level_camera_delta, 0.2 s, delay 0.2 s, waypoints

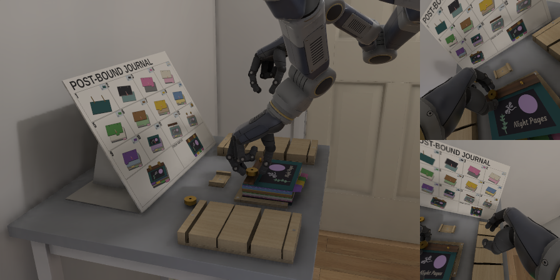R 131 223 983, -18 94 -28, -82 1 58, 26, tips 15 27 124, 23 67 125, 6 68 126, -10 40 66, -21 39 60. L 81 355 791, 0 100 0, 98 0 -21, 26, tips 15 -24 124, 24 -65 125, 7 -65 125, -10 -40 66, -21 -39 59. Base. Camera 414, -1 34 94, 100 3 0

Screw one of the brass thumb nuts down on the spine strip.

R500500500500498500501t500500500i500499500m500500500r500500500l500500501 L500500502500483500497t500498500i500503500m500504500r500500500l500500498 B500500500
